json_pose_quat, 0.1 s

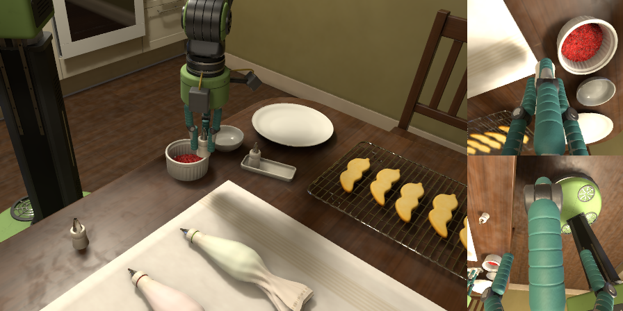R 476 2 295, 0 0 -100, 0 -100 0, 102. L 333 477 110, 0 0 -100, -66 -75 0, 22. Camera 975 458 551, -80 10 -59, 8 100 6
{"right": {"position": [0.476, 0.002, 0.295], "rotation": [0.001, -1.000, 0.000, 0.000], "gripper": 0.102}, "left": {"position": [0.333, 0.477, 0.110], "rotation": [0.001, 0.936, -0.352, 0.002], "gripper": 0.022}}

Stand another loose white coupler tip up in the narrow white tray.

{"right": {"position": [0.477, 0.002, 0.295]}, "left": {"position": [0.308, 0.543, 0.110], "rotation": [0.000, 0.954, -0.298, -0.002], "gripper": 0.018}}
